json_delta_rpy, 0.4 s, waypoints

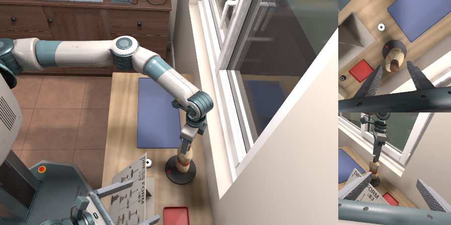R 629 -191 400, 71 56 -43, 67 -72 17, 128. L 773 97 262, 0 0 -100, 38 92 0, 70. Base. Camera 666 -423 1189, 2 58 -81, 99 9 8

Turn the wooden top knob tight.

{"right": {"position": {"x": -0.2, "y": -0.2, "z": 0.1}}, "left": {"position": {"x": -54.1, "y": 10.0, "z": 59.0}, "rotation": {"roll": 0.1, "pitch": 0.1, "yaw": 0.0}, "grip": 0.82}, "base": {"forward": -0.1, "left": 0.0, "turn_left": 0.0}}
